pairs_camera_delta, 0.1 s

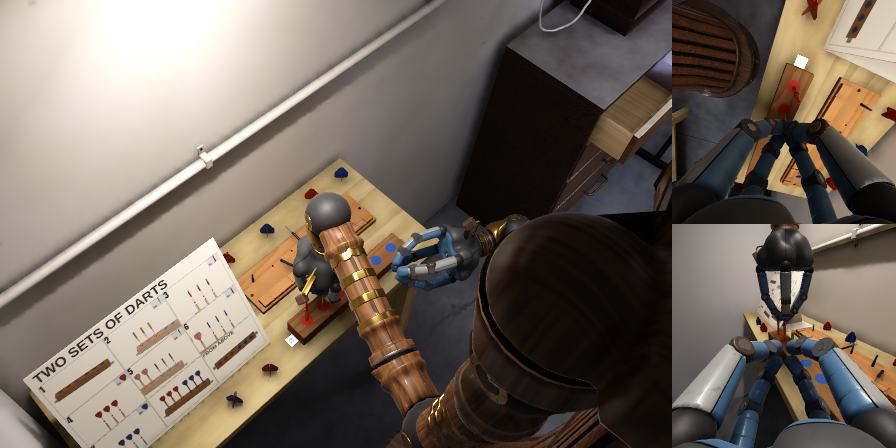R 145 97 1516, -94 28 -20, -25 -18 95, 15, tips 0 -17 179, 17 0 179, 0 17 179, -17 0 179. L -24 137 1469, -4 54 84, -93 28 -22, 0, tips 0 8 178, 10 -2 178, -3 -9 179, -8 2 178. Base. Camera 1431, 3 -54 -84

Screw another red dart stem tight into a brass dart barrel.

R: grip=+1 index index_x=+0 index_y=+0 index_z=+0 middle middle_x=+0 middle_y=+0 middle_z=+0 ring ring_x=+0 ring_y=+0 ring_z=+0 | L: position x=+0 y=+3 z=+3 rotation rx=-0.9 ry=+13.3 rz=+20.6 grip=+1 thumb thumb_x=+1 thumb_y=-10 thumb_z=-5 index index_x=-14 index_y=+4 index_z=-8 middle middle_x=+6 middle_y=+17 middle_z=-10 ring ring_x=+11 ring_y=-5 ring_z=-6 | base forward=+0 left=+0 turn_left=+0.0
